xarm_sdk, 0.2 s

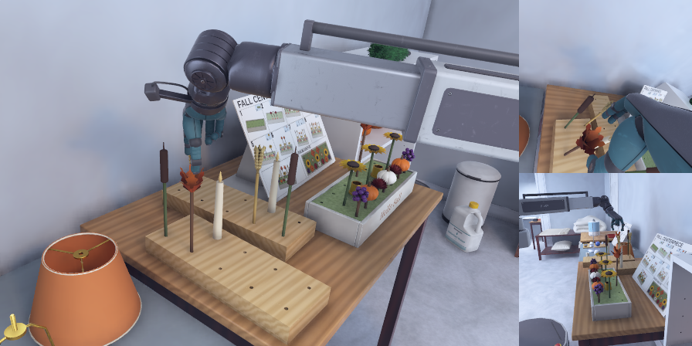R 745 -132 255, 0 0 -100, 38 -92 0, 65, tips 15 7 122, 24 87 123, 6 87 123, -9 32 78, -18 32 70. Base. Camera 509 574 579, 14 -89 -42, -98 -19 9
arm.set_servo_cartesian([745.0, -131.7, 254.8, 179.8, -0.1, 22.4])
arm.set_gripper_position(592)
arm.move_thumb(15.4, 7.5, 121.7)
arm.move_index(24.0, 87.5, 122.8)
arm.move_middle(6.5, 87.2, 123.1)
arm.move_ring(-9.0, 31.6, 78.2)
arm.move_little(-18.2, 32.1, 70.2)
base.move(0.0, 0.0, 0.0)

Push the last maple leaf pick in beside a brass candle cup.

arm.set_servo_cartesian([748.1, -133.2, 233.8, 179.8, -0.1, 22.4])
arm.set_gripper_position(590)
arm.move_thumb(15.4, 8.2, 121.6)
arm.move_index(23.9, 87.4, 122.8)
arm.move_ring(-8.6, 31.2, 77.0)
arm.move_little(-18.3, 32.4, 70.2)
base.move(-0.2, 0.1, 0.0)
